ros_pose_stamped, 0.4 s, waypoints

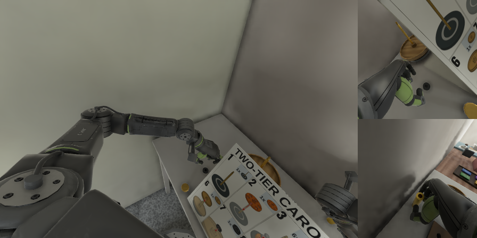R 460 -409 35, 36 -11 -93, -30 -96 0, 16, tips 17 25 106, 17 69 107, 6 44 74, -10 40 66, -21 39 60. L 419 72 71, -8 -3 -100, -49 87 1, 26, tips 16 -19 106, 16 -75 108, 7 -44 74, -10 -40 66, -21 -39 59. Base. Camera 95 38 641, 63 34 -70, 48 -88 0
right_pose: {position: {x: 0.4595, y: -0.4089, z: 0.0351}, orientation: {x: 0.971, y: -0.147, z: 0.189, w: 0.029}}
right_gripper: {position: 0.0164}
right_thumb: {thumb_x: 0.0169, thumb_y: 0.0248, thumb_z: 0.1060}
right_index: {index_x: 0.0175, index_y: 0.0686, index_z: 0.1074}
right_middle: {middle_x: 0.0060, middle_y: 0.0438, middle_z: 0.0741}
right_ring: {ring_x: -0.0098, ring_y: 0.0405, ring_z: 0.0658}
right_little: {little_x: -0.0213, little_y: 0.0389, little_z: 0.0598}
left_pose: {position: {x: 0.4187, y: 0.0718, z: 0.0709}, orientation: {x: 0.252, y: -0.967, z: 0.006, w: 0.042}}
left_gripper: {position: 0.0256}
left_thumb: {thumb_x: 0.0161, thumb_y: -0.0189, thumb_z: 0.1064}
left_index: {index_x: 0.0163, index_y: -0.0751, index_z: 0.1075}
left_middle: {middle_x: 0.0065, middle_y: -0.0439, middle_z: 0.0738}
left_ring: {ring_x: -0.0098, ring_y: -0.0400, ring_z: 0.0661}
left_little: {little_x: -0.0215, little_y: -0.0388, little_z: 0.0594}
base: {forward: 0.0000, left: 0.0000, turn_left: 0.000}

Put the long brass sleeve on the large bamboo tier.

right_pose: {position: {x: 0.4590, y: -0.4085, z: 0.0203}, orientation: {x: 0.971, y: -0.147, z: 0.189, w: 0.029}}
right_gripper: {position: 0.0089}
right_thumb: {thumb_x: 0.0172, thumb_y: 0.0282, thumb_z: 0.1060}
right_index: {index_x: 0.0176, index_y: 0.0608, index_z: 0.1074}
right_middle: {middle_x: 0.0063, middle_y: 0.0438, middle_z: 0.0739}
right_little: {little_x: -0.0211, little_y: 0.0389, little_z: 0.0599}
left_pose: {position: {x: 0.4185, y: 0.0717, z: 0.0708}, orientation: {x: 0.252, y: -0.967, z: 0.006, w: 0.042}}
left_gripper: {position: 0.0258}
left_thumb: {thumb_x: 0.0162, thumb_y: -0.0189, thumb_z: 0.1064}
left_index: {index_x: 0.0162, index_y: -0.0750, index_z: 0.1075}
left_middle: {middle_x: 0.0065, middle_y: -0.0439, middle_z: 0.0740}
left_ring: {ring_x: -0.0098, ring_y: -0.0401, ring_z: 0.0655}
left_little: {little_x: -0.0213, little_y: -0.0388, little_z: 0.0595}
